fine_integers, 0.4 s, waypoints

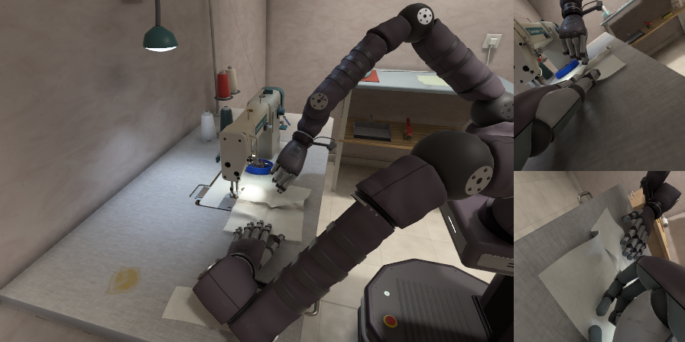R 643 61 759, 43 1 -90, -3 100 0, 3, tips 16 28 122, 16 57 123, 7 35 79, -9 32 70, -22 32 63. L 630 357 710, -1 -32 -95, -11 94 -31, 32, tips 61 -118 83, 27 -159 110, 4 -171 116, -18 -161 111, -41 -136 96. Camera 510 797 1261, 23 -83 -51, -96 -27 0
64319,6097,75905,-354,27005,123,319,1631,2770,12188,1626,5661,12332,705,3518,7939,-911,3249,7021,-2247,3167,6274,62971,35700,70990,1610,-30679,4956,3177,6128,-11828,8312,2691,-15909,11014,429,-17100,11611,-1809,-16080,11068,-4136,-13582,9579

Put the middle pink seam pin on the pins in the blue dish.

64279,5539,75621,-649,27014,179,316,1662,2675,12207,1631,5595,12271,692,3523,7948,-873,3227,6979,-2240,3113,6259,62780,35942,70123,1699,-30665,4281,1643,6150,-11868,8340,2684,-15908,10935,414,-15148,13329,-1814,-16063,11105,-4144,-13584,9575
